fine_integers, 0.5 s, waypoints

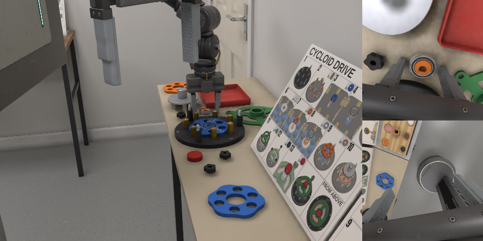R 395 -203 378, 0 0 -100, -66 -76 0, 110. L 400 559 12, 0 0 -100, 97 23 0, 60. Base. Camera 491 -701 511, -12 91 -38, 99 11 -5
39470,-20327,37752,29397,-10969,-5,11000,40034,55907,1249,-19443,-24674,23,6036,0,0,0

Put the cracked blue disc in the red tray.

39465,-20318,37758,29399,-10969,-2,11000,40461,53691,7508,-21261,-23151,12,10428,-2,0,-3
